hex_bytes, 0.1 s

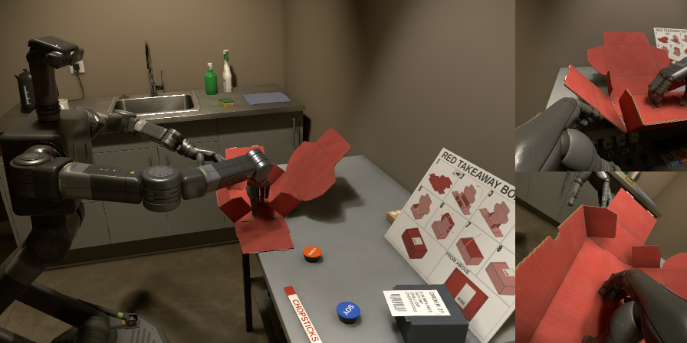R -32 663 1226, 0 100 0, -2 0 100, 65, tips 15 7 124, 20 87 125, 4 87 125, -12 89 121, -28 91 108. L -182 640 1439, 34 73 -59, -94 23 -27, 76, tips 15 -6 127, 20 -94 127, 4 -99 126, -13 -100 122, -28 -98 106. Base. Camera 1530, -1 40 92, 100 3 0

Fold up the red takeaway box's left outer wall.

7FC80080380080080050A80080080080080080080080080080080080080080080081A7E87C276E81284763B8007CE7FF800821802800800800800800800800800800800800800
